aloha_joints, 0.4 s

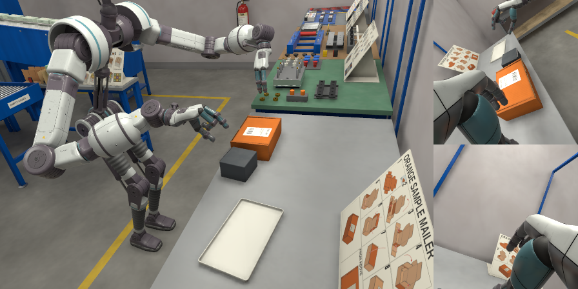R joints 21 48 -12 129 -15 -46 69, 689 -310 1017, 74 5 -67, 67 -18 72, 48, tips 21 11 153, 21 105 155, 9 54 93. L joints 74 44 -43 94 87 -78 -44, 739 192 1000, 7 0 -100, -19 98 -1, 74, tips 21 -11 153, 30 -105 154, 6 -105 155. Torso joints 491. Base. Camera 1089 -1250 1565, -34 79 -51, 93 34 -10
[1.289, 0.767, -0.759, 1.642, 1.525, -1.368, -0.771, 0.62, 0.021, -0.011, 0.153, 0.030, -0.105, 0.154, 0.006, -0.105, 0.155, 0.367, 0.832, -0.215, 2.253, -0.263, -0.810, 1.210, 0.41, 0.021, 0.011, 0.153, 0.021, 0.105, 0.155, 0.009, 0.054, 0.093, 0.491, 0.000, 0.000, 0.000]

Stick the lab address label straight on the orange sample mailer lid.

done
